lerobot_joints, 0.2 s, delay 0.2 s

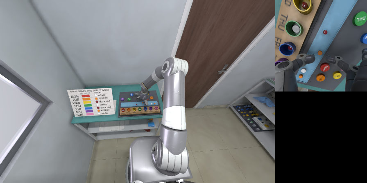R joints 15 52 21 104 -44 30 0, 614 30 48, 8 3 -100, 92 39 9, 30, tips 0 -30 157, 30 125 157, 0 23 160, -30 124 157. Torso joints 874. Base. Camera 18 149 920, 65 -6 -76, -10 -100 0
{"j1.pos": 14.8, "j2.pos": 52.5, "j3.pos": 21.2, "j4.pos": 103.7, "j5.pos": -43.6, "j6.pos": 29.5, "j7.pos": -0.2, "grip.pos": 19, "thumb_x.pos": 0.0, "thumb_y.pos": -29.8, "thumb_z.pos": 157.2, "index_x.pos": 30.3, "index_y.pos": 124.5, "index_z.pos": 156.8, "middle_x.pos": 0.0, "middle_y.pos": 23.1, "middle_z.pos": 160.1, "ring_x.pos": -30.3, "ring_y.pos": 124.3, "ring_z.pos": 157.1, "t1.pos": 874.1, "forward.pos": 0.0, "left.pos": 0.0, "turn_left.pos": 0.0}

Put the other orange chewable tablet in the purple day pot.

{"j1.pos": 14.7, "j2.pos": 52.5, "j3.pos": 21.1, "j4.pos": 103.7, "j5.pos": -43.7, "j6.pos": 29.4, "j7.pos": -0.1, "grip.pos": 16, "thumb_x.pos": 0.0, "thumb_y.pos": -28.4, "thumb_z.pos": 157.7, "index_x.pos": 30.3, "index_y.pos": 125.4, "index_z.pos": 156.9, "middle_x.pos": 0.0, "middle_y.pos": 21.8, "middle_z.pos": 160.0, "ring_x.pos": -30.3, "ring_y.pos": 123.9, "ring_z.pos": 156.7, "t1.pos": 874.1, "forward.pos": 0.2, "left.pos": 0.0, "turn_left.pos": 0.0}
